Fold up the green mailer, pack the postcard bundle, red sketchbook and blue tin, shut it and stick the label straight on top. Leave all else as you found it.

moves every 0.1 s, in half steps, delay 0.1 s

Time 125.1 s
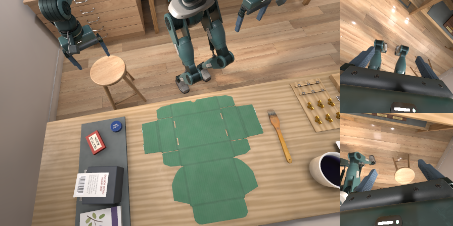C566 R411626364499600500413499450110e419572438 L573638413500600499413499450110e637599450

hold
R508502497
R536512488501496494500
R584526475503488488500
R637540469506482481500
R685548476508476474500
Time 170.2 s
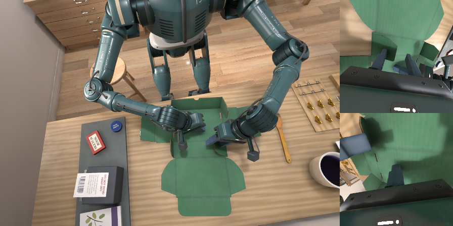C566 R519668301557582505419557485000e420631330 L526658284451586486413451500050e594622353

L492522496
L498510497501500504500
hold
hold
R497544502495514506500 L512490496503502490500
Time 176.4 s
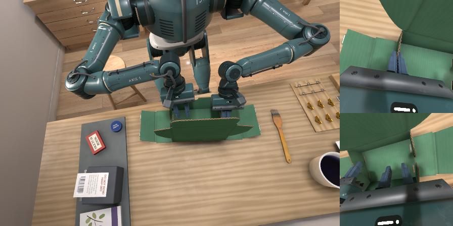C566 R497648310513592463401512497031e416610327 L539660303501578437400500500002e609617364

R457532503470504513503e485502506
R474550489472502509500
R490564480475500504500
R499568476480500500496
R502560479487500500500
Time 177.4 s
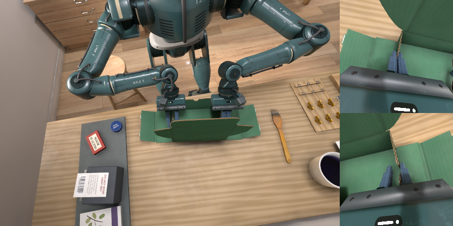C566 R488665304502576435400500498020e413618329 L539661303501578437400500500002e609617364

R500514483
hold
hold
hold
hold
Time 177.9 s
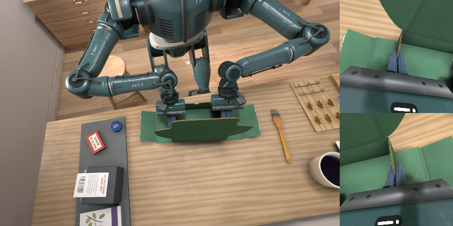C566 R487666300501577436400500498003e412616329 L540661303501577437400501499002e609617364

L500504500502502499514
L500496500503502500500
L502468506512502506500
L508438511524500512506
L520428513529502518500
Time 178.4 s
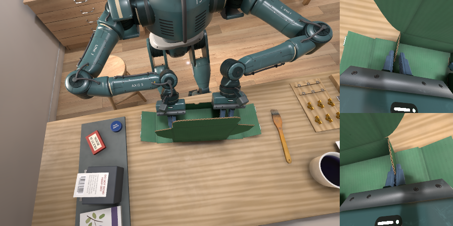C566 R488666300502576436400500498002e412616329 L540656304498581441400498500018e610615364

L531440512530504523500
L552464506526504528500
L568488501521504532494
L579502498518504534500
L582508496515506534491
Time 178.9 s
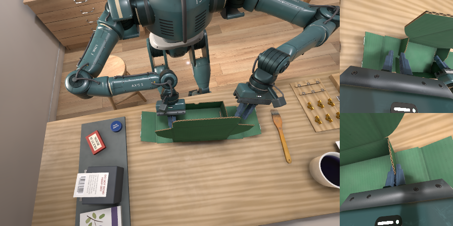C566 R488666300502576435400501497002e412616329 L553645306476589462403474501013e619609375

L588518497514506529500
L592530499514504525500
L582548499510504517500
L566562498506502511493
L537570499503502508500
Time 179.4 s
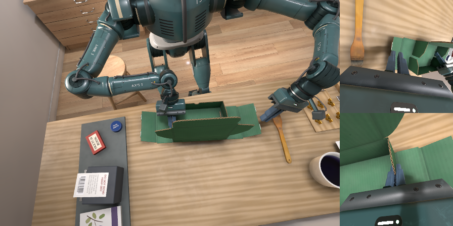C566 R488666300502576435400501497002e412616329 L575653305455585473412453501003e626614389

L507564500502500506500
L479542498
L462516499e495500486
L456490501
L456472498500500500500
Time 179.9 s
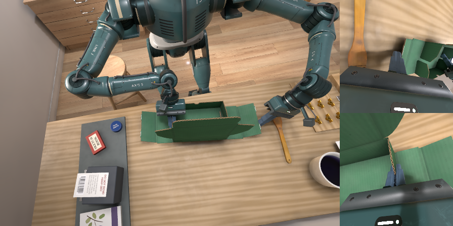C566 R488666300502576435400500497002e412616329 L573663305452584474413450500000e626618390

L454448499
L453428498500500500510
L453430498
L450448497500500500522
L446466498
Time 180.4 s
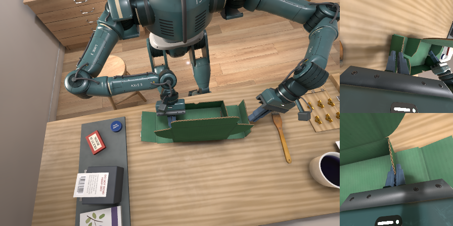C566 R488666300503576435400501497002e412617329 L561649305452584474413451500012e625614385

L444478499501500502518
L442488499
L446498498500500500517
L462504496494498499500
L480508493490496500519
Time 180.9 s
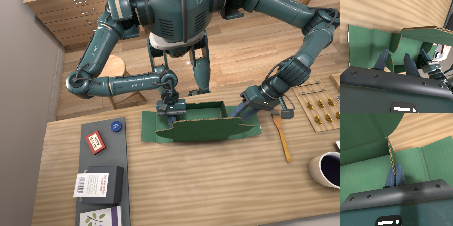C566 R488666300502576435400500497002e413616329 L546645305452584474413450500047e620613377

L487516492488494501500
L484524492487492500518
L480528493486492495500
L477524492487494490507e489500486
L474520492488494487500e487496480
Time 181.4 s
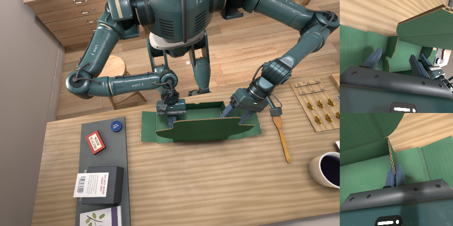C566 R488666300502576435400500497002e413616329 L541649303456581461412452500078e620615376

L474516492488494484493
L479516496490496477500
L485512496490496470487
L490512497490496467500
L495512496490498467496
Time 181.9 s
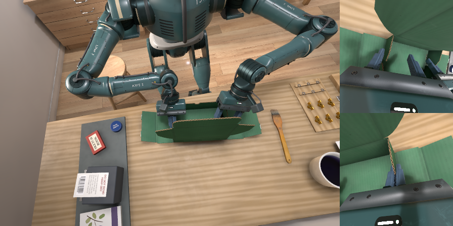C566 R488666300502576435400500497002e413617329 L536653302475584451404471500061e614614369

L499514496492498469500
L502518496491498472496
L505524496491500474500
L506528498492500479492
L507530500494500489500
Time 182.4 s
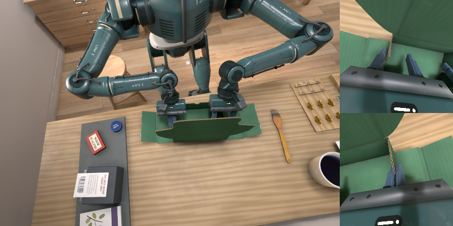C566 R488666300502576435400500498002e413617329 L536658301497583444400497500050e607613361

L507528500498500497492
L512518499
L512508499500500500486
L512500499
L510498500501500502471
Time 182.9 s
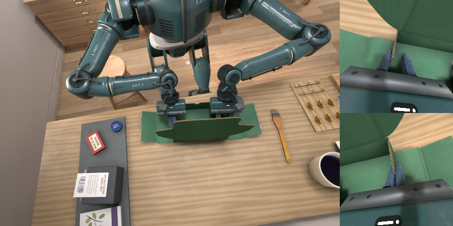C566 R488666300502576435400500497002e413617329 L538663301500581442400500500025e608615362

L507498500500500500500
L502498499497500500500
L499504498493500500500
L493510500491502502500
hold
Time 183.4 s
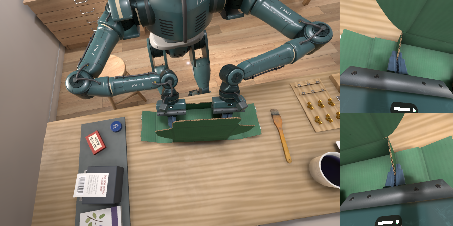C566 R488666300502576435400500498002e413617329 L540662301501580440400500499002e609615363

L494510502
hold
hold
R499502498500500500500
hold
hold
hold
R500500500
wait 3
R500500497500500500510 L498508501500502500500
R502500499500500500506 L500506500500500500500
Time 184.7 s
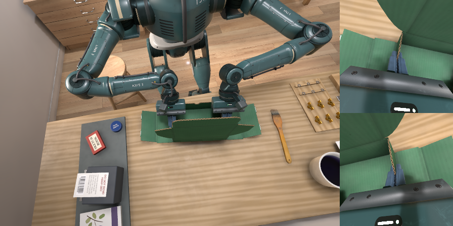C566 R488666300501576435400500498002e413617329 L540662301501579439400500499002e609615364

R501502502
R502502506497498500500
R502504506
hold
hold
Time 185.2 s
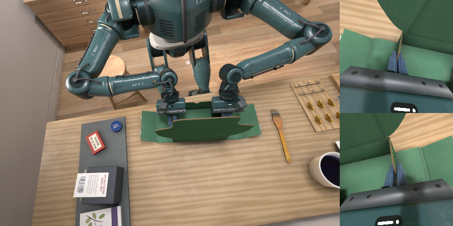C566 R488666301502575434400501497007e413617329 L540662301501579439400500499002e609615364

R498506501501502502493
hold
R500504500498500501500
hold
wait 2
L502502499502500499514
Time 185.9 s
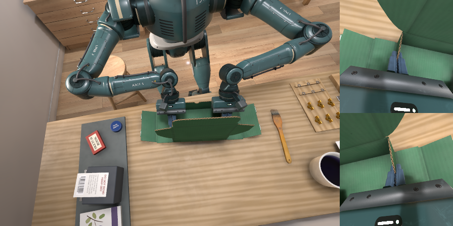C566 R488666301501576435400500498002e413617329 L540662301501579438400500499002e609615364

L501494502503500500500
L503466510511500504500
L506436521518502511500
L509426528526504515500
L512436533530506517494
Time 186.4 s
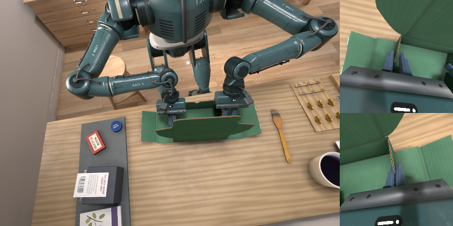C566 R488666301502576435400500497002e413617329 L541653304496584446400495499016e611611365

L518464531530506520500
L526494531528504521494
L529514528530504523500
L526520528528506524495
L516532525526508525500
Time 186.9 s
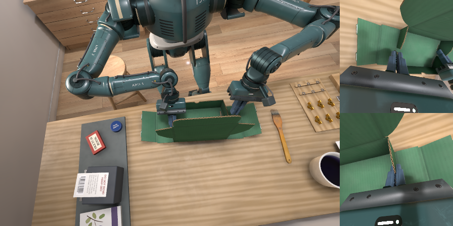C566 R488666301502576435400500497002e413617329 L547648312477593471403476501001e618608373

L508544524525508524500
L492550513524508522500
L476546505520506517500
L452528496513504510500
L435510494
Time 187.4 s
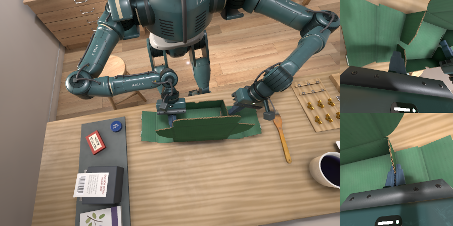C566 R488666301502576435400500497002e413617329 L545659316458591492409458500000e620615376

L429500506
L435500524
L451500537
L469500538
L484500525
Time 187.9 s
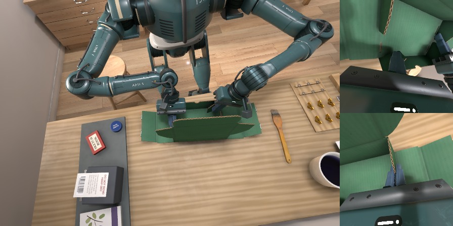C566 R488666301502576435400500497002e413617329 L530660321458590493409458500000e614617369

L498500507
L520500477
L545500453
L573496455498500501500e518490521
L595490466496498501500e532486539
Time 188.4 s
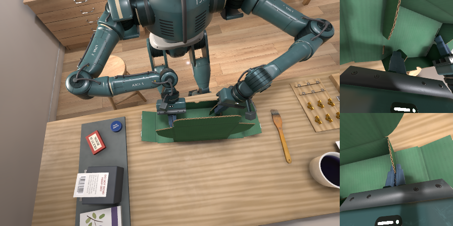C566 R488666301502576435400500497002e413617329 L535660317458590493409458500000e614617369

L605474473491496502500e539484551
L604464475487494502500e540486560
L605470476485492504500e535484556
L608482474488492504500
L610490472488494504500
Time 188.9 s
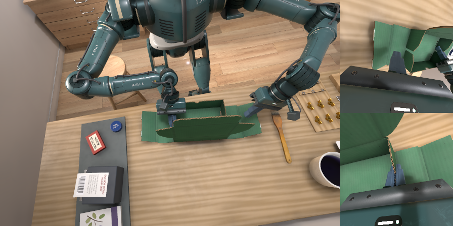C566 R488666301502576435400500497002e413617329 L562653310456588482410455500000e624613383

L604500475488494504500
L570526483491496504500
L532550489496498505500
L504562495499498506500
L493560498
